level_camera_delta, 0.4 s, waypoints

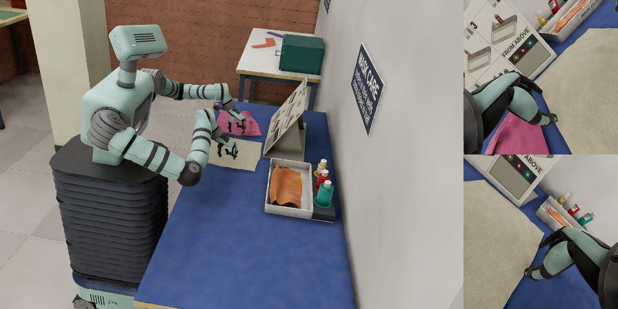R 42 858 1345, 1 100 9, 98 1 -22, 32, tips 13 8 105, 13 71 105, 6 36 62. L 84 858 1567, -3 100 -9, -97 -1 22, 33, tips 13 -8 104, 13 -71 105, 6 -36 62. Base. Camera 911, 4 53 85, 100 -7 0

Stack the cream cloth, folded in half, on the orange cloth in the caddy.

R503539500500501500501t500500500i500500500m500500499 L503539503500500500501t500500500i500500500m500500500 B500500500
